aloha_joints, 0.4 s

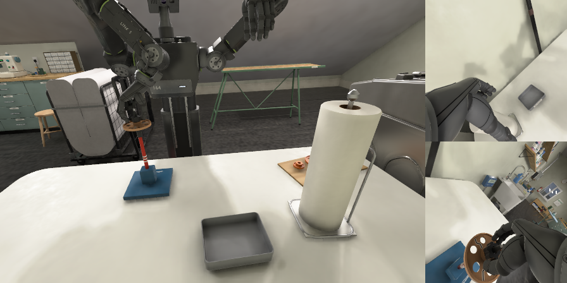R joints 140 -1 -135 110 118 -78 153, 431 -75 279, 1 0 -100, 26 -97 0, 38, tips 12 14 104, 20 65 105, 5 65 105, -8 34 55, -18 33 50. L joints -14 131 37 102 111 -66 37, 495 282 498, 0 0 -100, -100 0 0, 81, tips 13 10 103, 18 -89 104, 3 -90 105, -11 -90 102, -24 -88 86. Torso joints 703. Base. Camera 1049 159 487, -89 2 -45, 5 100 -4
[-0.243, 2.283, 0.652, 1.780, 1.945, -1.153, 0.640, 1.00, 0.013, 0.010, 0.103, 0.018, -0.089, 0.104, 0.003, -0.090, 0.105, -0.011, -0.090, 0.102, -0.024, -0.088, 0.086, 2.438, -0.009, -2.355, 1.916, 2.064, -1.357, 2.673, 0.47, 0.012, 0.014, 0.104, 0.020, 0.065, 0.105, 0.005, 0.065, 0.105, -0.008, 0.034, 0.055, -0.018, 0.033, 0.050, 0.703, 0.000, 0.000, 0.000]

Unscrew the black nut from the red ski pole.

[-0.242, 2.280, 0.651, 1.781, 1.944, -1.153, 0.639, 1.00, 0.013, 0.010, 0.103, 0.018, -0.089, 0.104, 0.003, -0.090, 0.105, -0.011, -0.090, 0.102, -0.024, -0.088, 0.086, 2.415, -0.020, -2.352, 1.873, 2.115, -1.397, 2.725, 0.47, 0.012, 0.014, 0.104, 0.020, 0.064, 0.105, 0.005, 0.065, 0.105, -0.008, 0.034, 0.055, -0.018, 0.033, 0.050, 0.703, 0.000, 0.000, 0.000]
